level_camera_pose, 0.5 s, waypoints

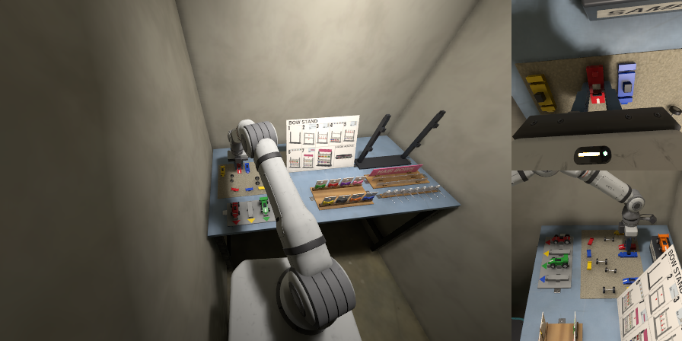R -100 745 705, 0 100 -1, 99 0 12, 24. Base. Head -3 48. Camera 1563, 0 74 67, 100 0 0
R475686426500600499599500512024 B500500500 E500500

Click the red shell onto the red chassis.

R475671384500600499599500512013
